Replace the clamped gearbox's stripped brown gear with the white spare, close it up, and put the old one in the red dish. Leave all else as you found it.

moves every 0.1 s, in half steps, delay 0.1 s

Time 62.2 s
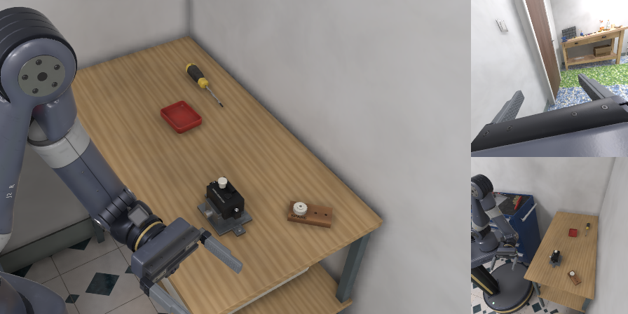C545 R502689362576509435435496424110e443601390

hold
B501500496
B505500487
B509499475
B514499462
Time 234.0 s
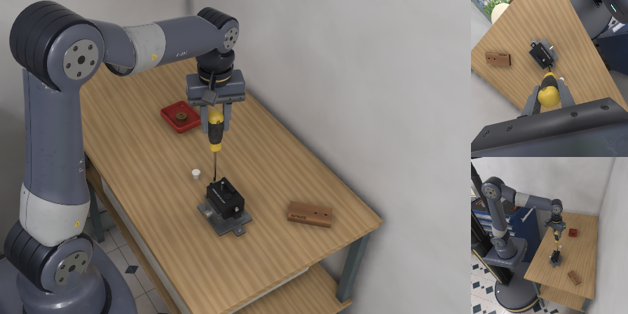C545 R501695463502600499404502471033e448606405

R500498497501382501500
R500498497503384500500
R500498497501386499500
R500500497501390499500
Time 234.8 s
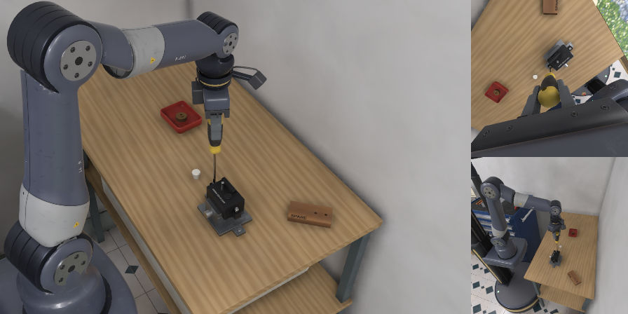C545 R501696463502600501510501401033e447606404

R500506500500612500500
R500506500500618500500
R501506499500620500500
R501506499500618500500
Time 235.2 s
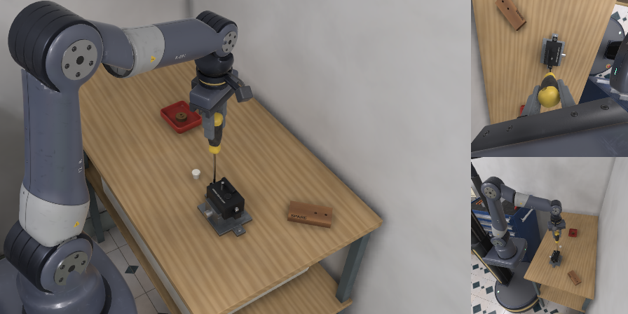C545 R501696463502600500439501421033e448606404

R501506499500620500500
R501506499500618500500
R503506500500618500500
R503506500500618500500
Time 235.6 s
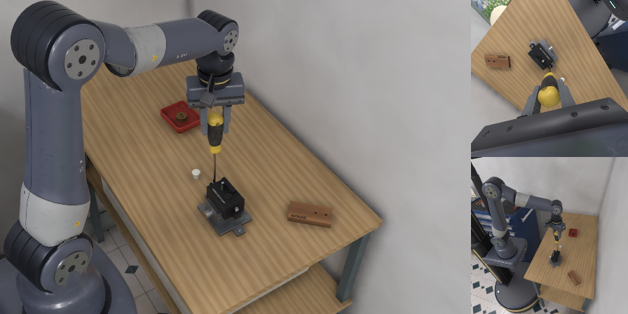C545 R501696463502600498400501496033e448606405

R501506499500620500500
R501506499500620500500
R501506499500620500500
R501506499500618500500
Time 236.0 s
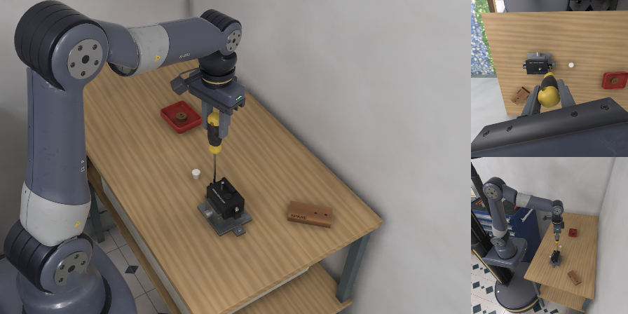C545 R501696463499600498433501574033e449606406

R500506497500620500500
R500506497500620500500
R500506497500618500500
R501506499500620500500
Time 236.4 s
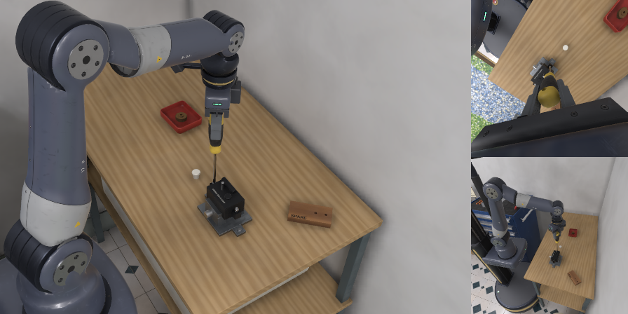C545 R501696463498600499512501599033e449606406

R500506497500622500500
R499506499500620500500
R499506499500620500500
R500506500499610501500
